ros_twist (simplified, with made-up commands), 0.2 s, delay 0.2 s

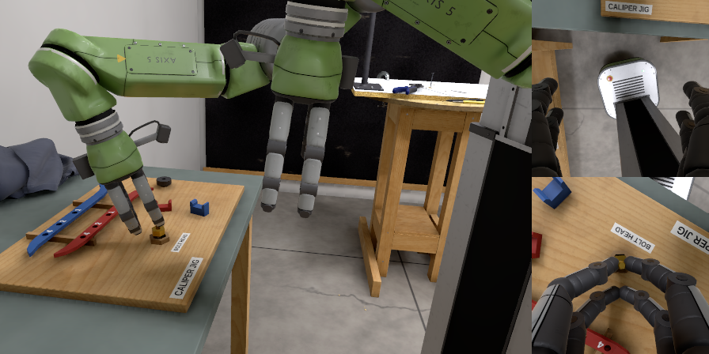R 498 -83 52, -32 -7 -95, -27 96 2, 3, tips 18 -8 146, 18 11 146, -18 5 146, -18 -7 146. L 303 81 195, 6 -10 -99, -23 -97 9, 126, tips 18 74 147, 18 -74 147, -18 -74 147, -18 74 147. Base. Camera 396 509 349, -14 -93 -35, -99 13 4

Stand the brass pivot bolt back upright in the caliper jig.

right_twist: {linear: {x: 0.000, y: -0.003, z: -0.023}, angular: {x: 0.05, y: 0.00, z: 0.01}}
right_gripper: {position: 0.000}
right_thumb: {thumb_x: 0.000, thumb_y: 0.000, thumb_z: 0.000}
right_index: {index_x: 0.000, index_y: 0.000, index_z: 0.000}
right_middle: {middle_x: 0.000, middle_y: 0.000, middle_z: 0.000}
right_ring: {ring_x: 0.000, ring_y: 0.000, ring_z: 0.000}
left_twist: {linear: {x: 0.000, y: 0.000, z: 0.000}, angular: {x: 0.00, y: 0.00, z: 0.00}}
left_gripper: {position: 0.126}
left_thumb: {thumb_x: 0.000, thumb_y: 0.000, thumb_z: 0.000}
left_index: {index_x: 0.000, index_y: 0.000, index_z: 0.000}
left_middle: {middle_x: 0.000, middle_y: 0.000, middle_z: 0.000}
left_ring: {ring_x: 0.000, ring_y: 0.000, ring_z: 0.000}
cmd_vel: {linear: {x: 0.000, y: 0.000}, angular: {z: 0.00}}
